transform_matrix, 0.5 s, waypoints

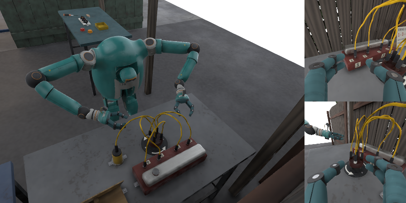R 467 -181 180, 57 81 -16, 82 -56 9, 50, tips 0 -34 146, 12 33 147, -12 33 147. L 578 186 169, 88 -42 -25, -44 -90 -5, 50, tips 0 34 146, 12 -33 147, -12 -33 147. Base. Camera 1148 -458 1006, -61 42 -67, 51 86 6
right matrix: 0.020 0.822 0.569 0.467 0.180 -0.563 0.807 -0.181 0.983 0.086 -0.159 0.180; gripper: 0.050; thumb: 0.000 -0.034 0.146; index: 0.012 0.033 0.147; middle: -0.012 0.033 0.147
left matrix: 0.199 -0.441 0.875 0.578 -0.155 -0.896 -0.417 0.186 0.968 -0.053 -0.247 0.169; gripper: 0.050; thumb: 0.000 0.034 0.146; index: 0.012 -0.033 0.147; middle: -0.012 -0.033 0.147
base: 0.000 0.000 0.000

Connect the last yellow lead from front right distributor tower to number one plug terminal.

right matrix: 0.018 0.822 0.569 0.465 0.174 -0.563 0.808 -0.183 0.985 0.084 -0.153 0.181; index: 0.012 0.033 0.146
left matrix: 0.195 -0.444 0.875 0.576 -0.151 -0.895 -0.420 0.187 0.969 -0.050 -0.241 0.170; thumb: 0.000 0.035 0.146
base: 0.000 0.001 0.000
